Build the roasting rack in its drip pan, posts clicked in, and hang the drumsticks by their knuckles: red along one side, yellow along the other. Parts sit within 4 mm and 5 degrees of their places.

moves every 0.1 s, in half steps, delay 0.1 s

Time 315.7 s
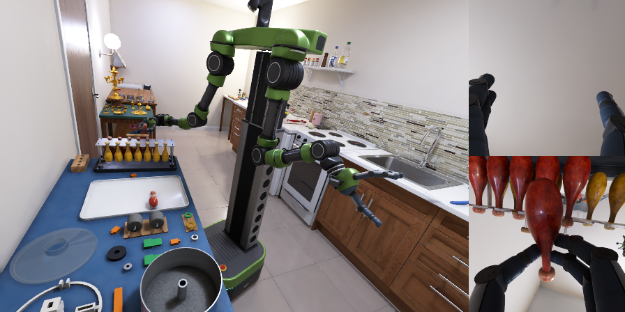C522 R371616583511513401597519513010t500485644i512516646m488509646e450586593 L614567376547492412504600493126t500575645i512426647m488426647e550593493

R586572498486480469500
R570548477491486477500
R548528465495490488500
R528512470
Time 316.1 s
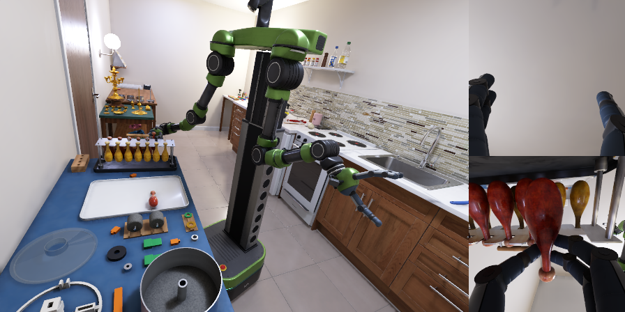C522 R384628584523501403597502523010t500485644i512516646m488509646e448584597 L614567376547492412504600493126t500575645i512426647m488426647e550593493

hold
hold
hold
hold
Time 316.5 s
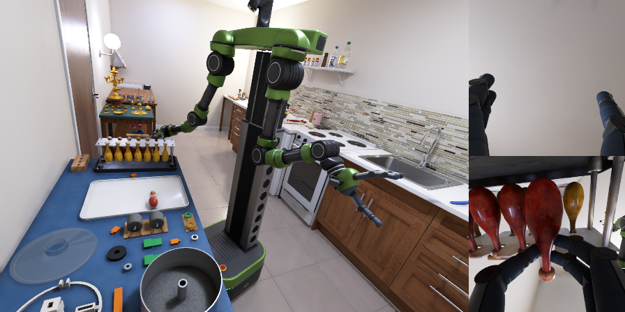C522 R388630580525500403597500525010t500485644i512515646m488509646e450585595 L614567375548492412504600493126t500575645i512426647m488426647e550593493

hold
hold
hold
R502498498
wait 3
R511498485502500502500
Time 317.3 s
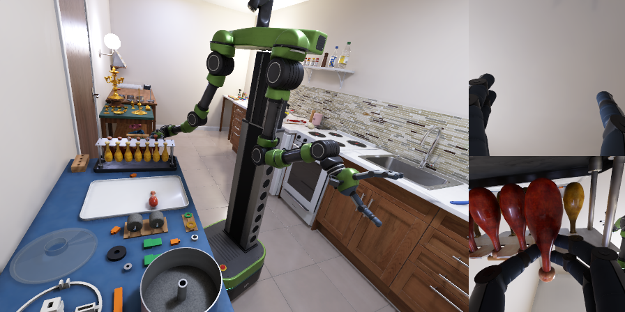C522 R388630580525500403597500525010t500485644i512515646m488509646e450586595 L614567376548492412504600493126t500575645i512426647m488426647e550593493

R518500471
R523500455502500502500
R523500451
R519502453
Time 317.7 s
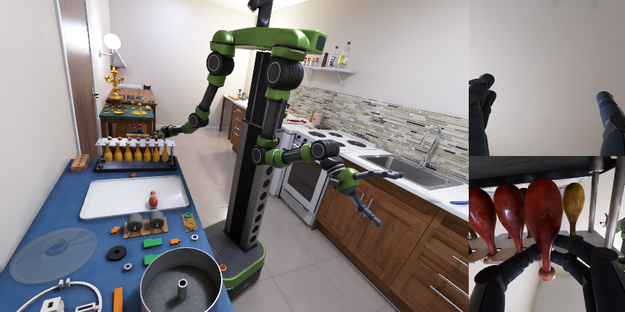C522 R390630577525501403597501525010t500485644i512515646m488509646e454587591 L614567376548492412504600493126t500575645i512426647m488426647e550593493

R517506461
R512504475
hold
R502500496
